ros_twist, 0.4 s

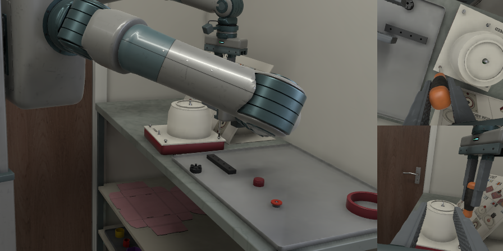R 519 -138 198, 19 98 -5, 98 -19 0, 50. L 624 -47 199, 1 0 -100, -27 96 0, 29. Base. Camera -429 -1273 554, 58 76 -28, 81 -59 5

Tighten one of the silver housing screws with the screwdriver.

right_twist: {linear: {x: 0.000, y: 0.000, z: 0.000}, angular: {x: 0.00, y: 0.00, z: 0.00}}
right_gripper: {position: 0.050}
left_twist: {linear: {x: -0.002, y: -0.004, z: 0.002}, angular: {x: 0.01, y: 0.00, z: -2.00}}
left_gripper: {position: 0.019}
cmd_vel: {linear: {x: 0.000, y: 0.000}, angular: {z: 0.000}}
